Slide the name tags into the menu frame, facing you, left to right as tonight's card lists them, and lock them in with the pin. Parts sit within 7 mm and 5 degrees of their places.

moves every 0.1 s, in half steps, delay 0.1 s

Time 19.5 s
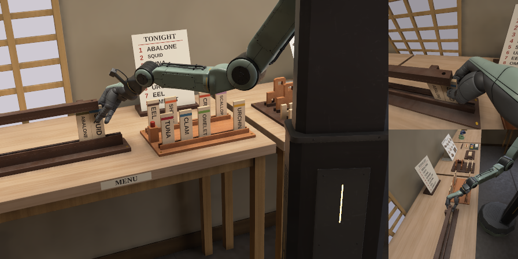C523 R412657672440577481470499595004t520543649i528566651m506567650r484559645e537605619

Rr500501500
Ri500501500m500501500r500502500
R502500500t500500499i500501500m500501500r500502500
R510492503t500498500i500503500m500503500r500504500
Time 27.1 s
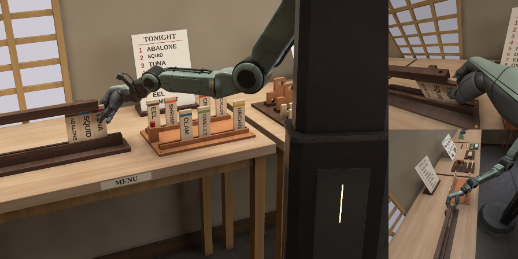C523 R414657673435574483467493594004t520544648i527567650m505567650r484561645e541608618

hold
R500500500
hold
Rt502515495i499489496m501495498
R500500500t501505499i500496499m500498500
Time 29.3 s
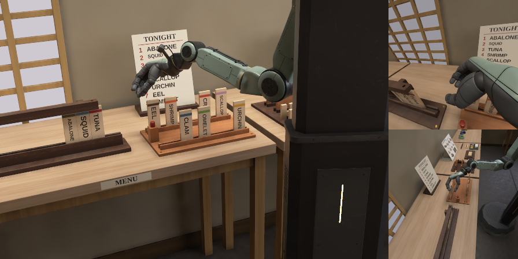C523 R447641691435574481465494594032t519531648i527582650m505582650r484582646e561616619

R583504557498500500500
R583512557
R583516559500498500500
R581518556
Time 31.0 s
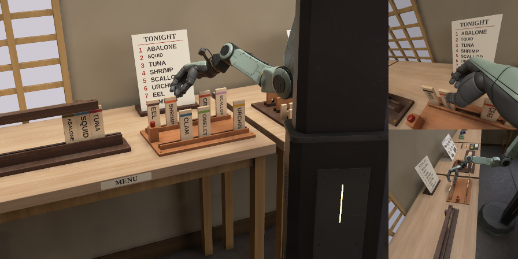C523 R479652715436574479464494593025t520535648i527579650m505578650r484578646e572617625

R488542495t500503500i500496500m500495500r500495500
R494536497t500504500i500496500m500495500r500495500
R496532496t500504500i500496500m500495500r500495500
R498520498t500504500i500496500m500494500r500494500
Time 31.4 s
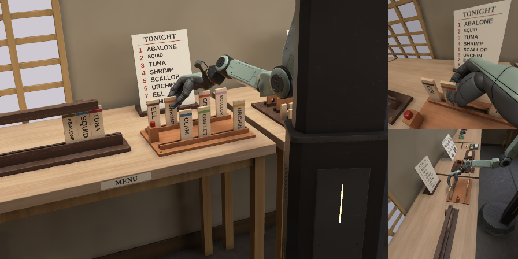C523 R476662714436574479464494593015t520539649i527574650m505571650r484572646e570616625

Rt500504500i500496500m500494500r500494500
Rt500504500i500496500m500494499r500494500
Rt499499500i500496500m500499499
R500500500498500500500i500496500
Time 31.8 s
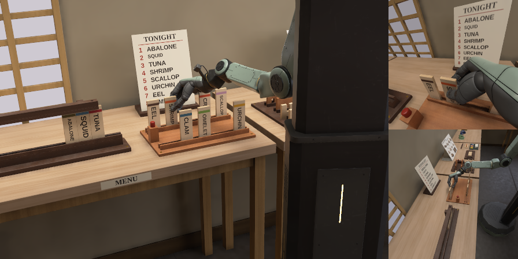C523 R476665713435574479464494593007t520542649i527570650m505566651r484565646e570616625

Ri500495500
Rt500506498i500499499m500498499r500499500
Rt501515496i500496498m501496499
Rt502521493i499492496m501494498
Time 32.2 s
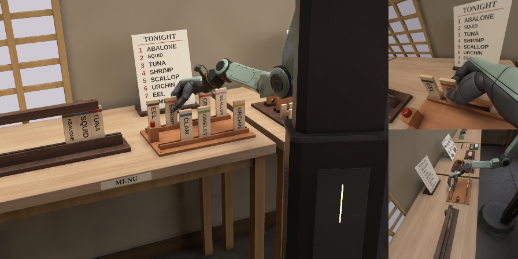C523 R476665713435573479464495593007t519540649i527566650m505566650r484562646e570616625

Rt502521493i499489496m501493497
hold
hold
R500470500m500492496
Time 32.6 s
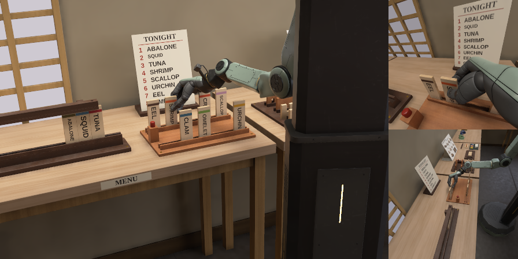C523 R476665713435573479464495593004t520544648i527567650m506566650r484561646e570616625

R500440500
R500418500
R500406498
R500398498
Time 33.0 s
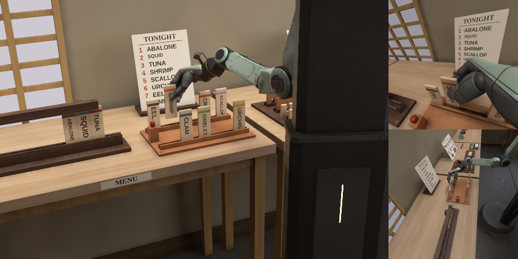C523 R476651713435573479464495593003t520544648i527567650m505566650r484561646e570616624

R496402496
R479410486
R460424473
R438460457
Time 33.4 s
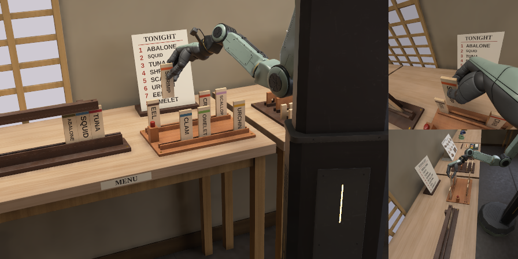C523 R473630711435573479464495593003t520544648i527567650m505566650r484561646e569616626

R425496444
R419516440
R421522442
R423524442
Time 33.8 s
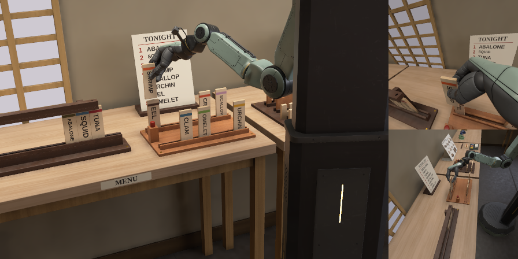C523 R456629699436574479464495593003t520544648i527567650m505566650r484561646e563615623

R423524442t502518494i500488495
R421524442
R421528442
R428540448
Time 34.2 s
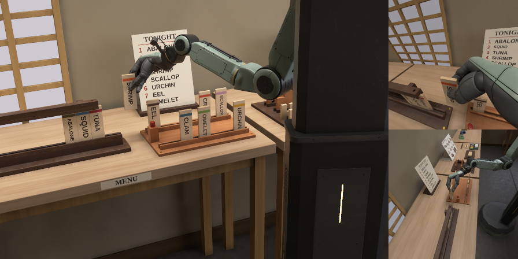C523 R439635687436573479464495593003t520544648i527566650m505566650r484561646e557614620

R438556457
R456562472
R475560484
R489540493500500500500
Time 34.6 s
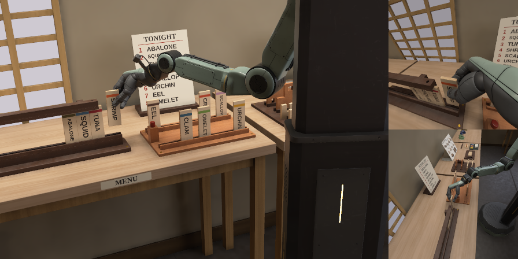C523 R426647678436573479464495593003t520544648i527566650m505566650r484561646e551612618

R498514498
hold
R502500502
hold
hold
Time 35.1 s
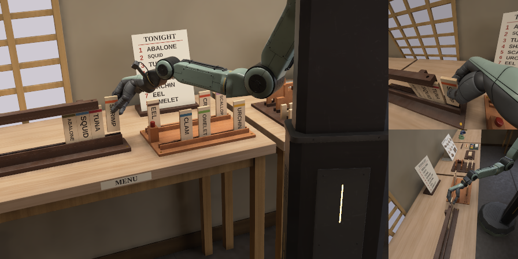C523 R426651678436573479464495593003t520544648i527566650m505566650r484561646e550612618

R498504498504498498500
R496508496506498496500
R498514496
R500518498502500500500
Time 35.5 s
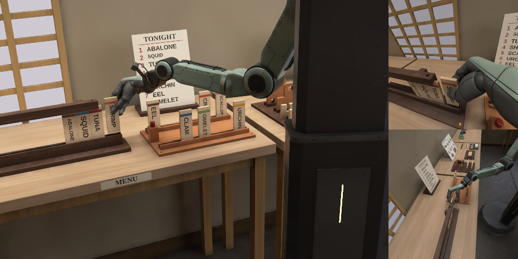C523 R425652677437575480463494593003t520544648i527566650m505566650r484561646e549612618

R500520500
R496518500
R492512497i499489496m501491496
R485506493
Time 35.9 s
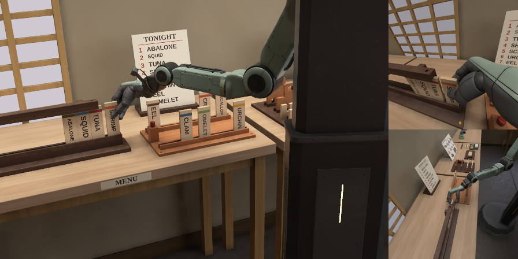C523 R425655677437575480463493592003t520544648i527566650m505566650r484561646e549612618

R477502490
R469500486
R465500485
R465500487500500502500
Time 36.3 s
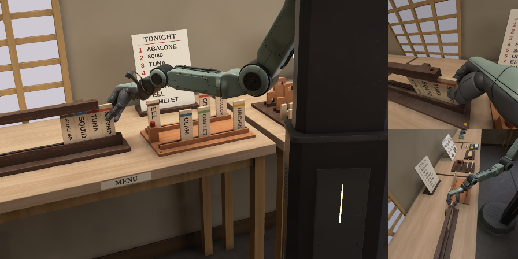C523 R421657676437575480463493593003t520544648i527567650m505565650r484561646e545610618

R469500488
R473498490
R485498493
hold
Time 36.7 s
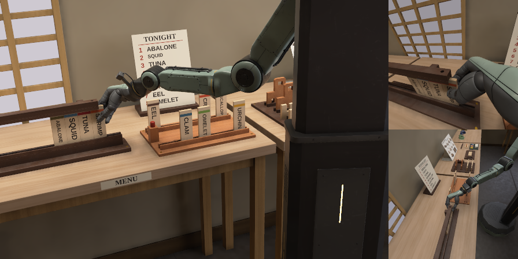C523 R413657673437575480463492592003t520543648i527566650m505565650r484561646e539607619

hold
hold
R500500500t501509497i500494498m500496498
R498502500t501500500i500499500m500499500
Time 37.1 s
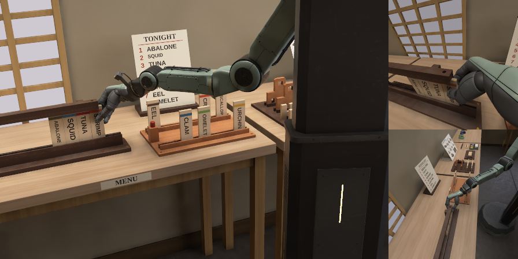C523 R412657672436575481463492592003t520543648i527566650m505565650r484561646e539607619

Rt500499500i500501500m500501500r500501500
hold
Rt500500499i500501500m500501500r500502500
R502500500i500501500m500501500r500502500
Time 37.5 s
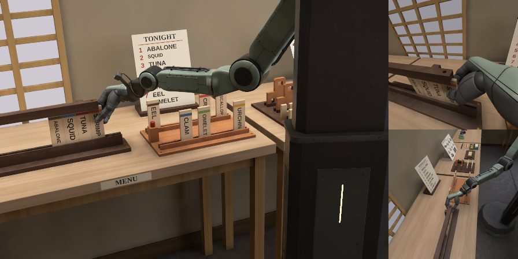C523 R412657672436575481463492592007t520541649i527568650m505566650r484562646e539606619

R512492503t500496500i500505500m500506500r500505500
R525482510t500491501i500508500m500510500r500509499
R541464517t500489501i500511500m500512500r500514500
R558452523t500493500i500509500m500509500r500510500
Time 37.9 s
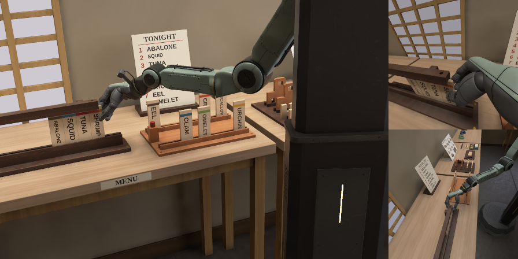C523 R414655673437575481463492592017t520537649i527573650m505573650r484568645e541608619

R573450530r500510500
R583454539498500500500
R588468545
R590484549
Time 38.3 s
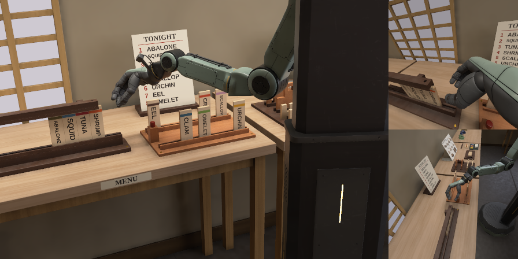C523 R430645680436575481463493593032t520530649i527582650m505581650r484581645e552613618

R593492553
R595492552498500500500
R594490550
R592492551
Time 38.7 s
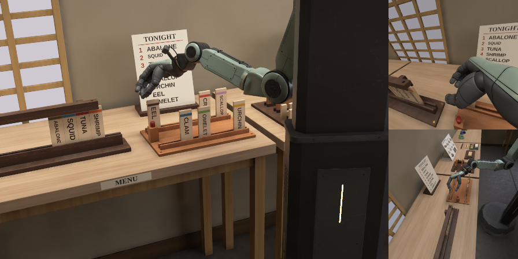C523 R453641692436574480463494593033t520530648i527582650m505581650r484582645e563617618

R593494553
R592498551
R592500551
R592500551498500500500
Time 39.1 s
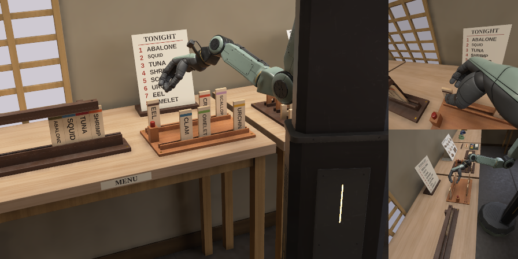C523 R471640702436574480463494593033t520530648i527582650m505581650r484582645e571618618

R593502553
R593506553
R592508551
R592508551
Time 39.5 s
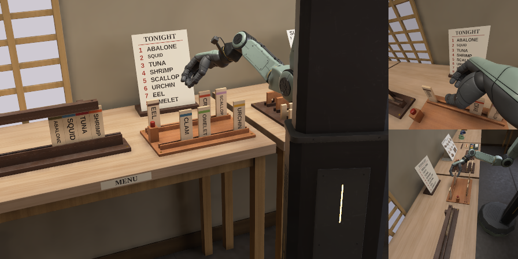C523 R494641715436574479463494593033t520530648i527582650m505581650r484582645e576618621

R592510551
R592510551
R592512551
R590512551500502500500
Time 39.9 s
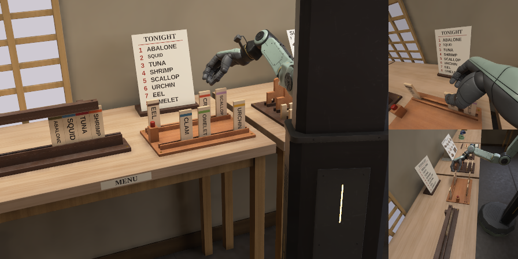C523 R515643726436574479463494593033t520530648i527582650m505581650r484582645e581617627

R580510546
R567508537
R540504521
R515502507
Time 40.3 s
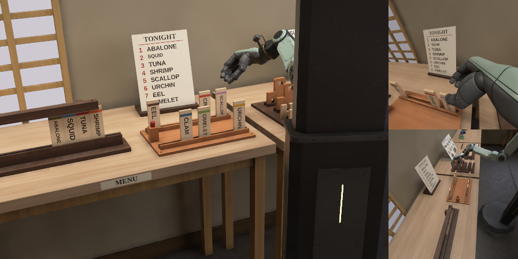C523 R531645735435573480464494593033t520530648i527582650m505581650r484582645e586615634

hold
hold
hold
hold
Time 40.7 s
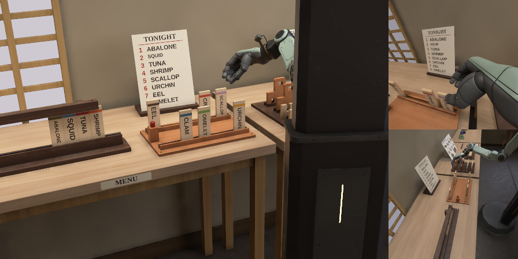C523 R532645735436574480464494593033t520530648i527582650m505581650r484582645e586614635

R490518497498500500500t500504500i501496500m500496500r500497500
R479536494t500505500i501495500m500494500r500496500
R473550490t500505500i500495500m500494500r500496500
R473556490500502498500t500504500i500495500m500494500r500496500
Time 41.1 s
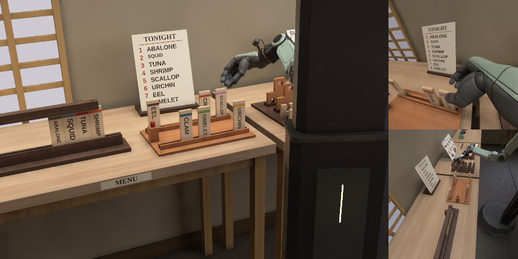C523 R529651734435573479464495593024t520534649i528578650m505577650r484579645e586614634

R481552493t499503500i500495500m500494500r500496500
R488542495t499503500i500495500m500494500r500496500
R494536497t500504500i500494500m500494500r500496500
R496532498t500504500i500494500m500494499r500496500
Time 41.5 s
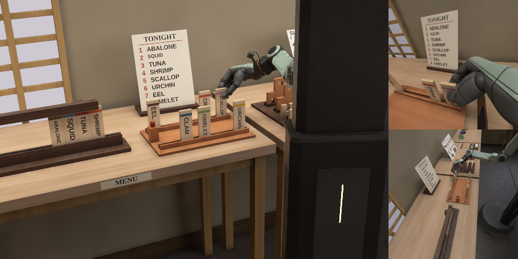C523 R525661733436574479464496593013t519538649i527572650m505569650r484574645e584615633

R498518498t500504500i500494500m500494499r500496500
Rt500504500i500494500m500498500r500496500
R500500500t500503499i500498499m500499499r500494500
Rt501511496i499495497m501497498r500492500
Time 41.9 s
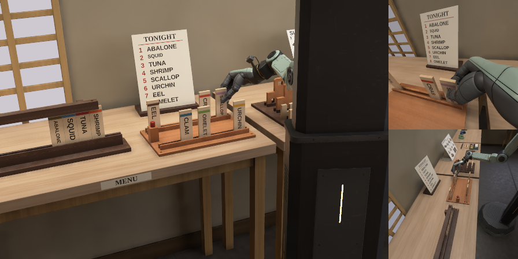C523 R524665733436574479464495593006t519540649i527566651m505565650r484570645e584615633

Rt502519493i499491495m501495497r500493500
Rt502520493i499489495m501494497
R500496500t502518494i500489496m500493497r500498500
R500470500
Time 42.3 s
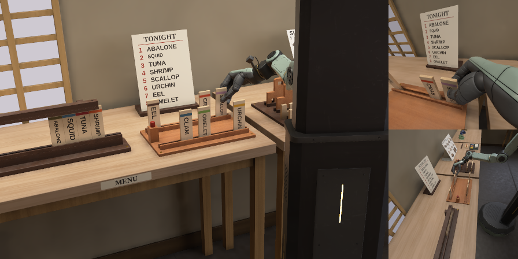C523 R524665733436574479464495593004t520543648i527566649m506565650r484561645e584615633

R500442500
R500416500
R500404498
R498396498
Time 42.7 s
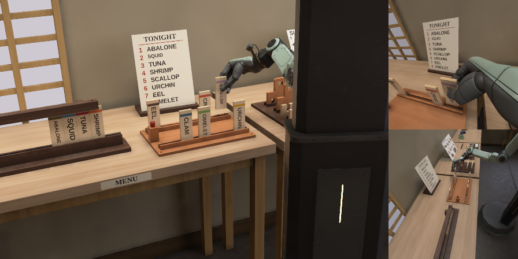C523 R524650733436574480465495593004t520543648i528566650m505565650r484561645e584615632

R494398497
R475408488
R452426474
R431460462
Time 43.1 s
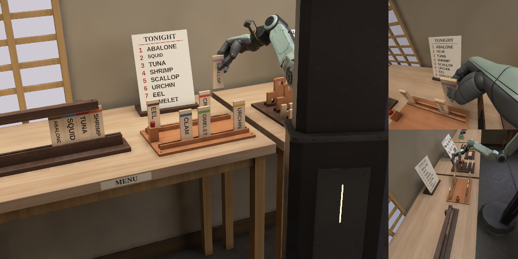C523 R521630731436574480465495594004t520543648i528566650m505565650r484561645e583615633

R416492453
R410510449500498502500
R412516451
R414518451
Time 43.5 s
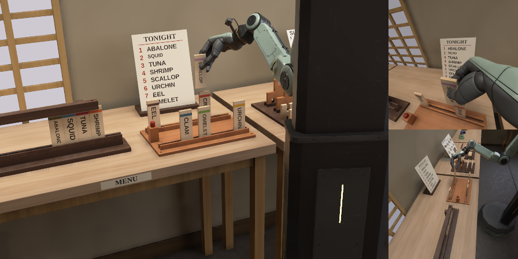C523 R502628720436574479464495593004t520543648i528566650m505565650r484561645e578616628

R412520451
R412518451
R412518449
R412518449
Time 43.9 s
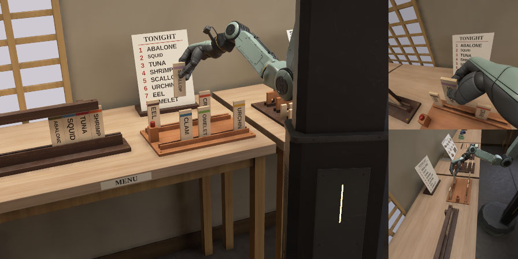C523 R485631711436574479464495593004t520543648i528566650m505565650r484561645e574617623

R414518451
R414518451
R412518451
R412516449
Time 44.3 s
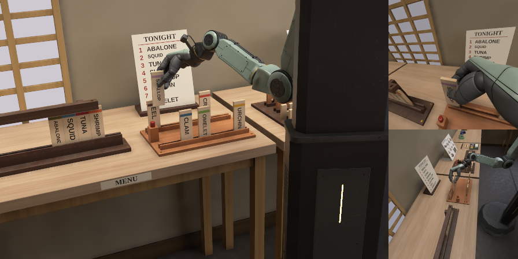C523 R463636698436574479464495593004t520543648i528566650m505565650r484561645e568617619

R414518449
R414518451
R414518451
R414520453
